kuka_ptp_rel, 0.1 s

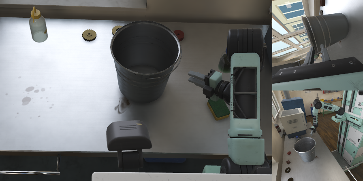R joints 1 61 -15 118 119 85 100, 744 -51 246, 60 75 -28, -20 -19 -96, 22. Torso joints 925. Camera -279 238 1635, 57 -4 -82, -1 -100 5

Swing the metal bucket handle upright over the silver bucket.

PTP_REL {A1 0.47, A2 1.18, A3 1.15, A4 -0.75, A5 0.71, A6 1.49, A7 -0.93}
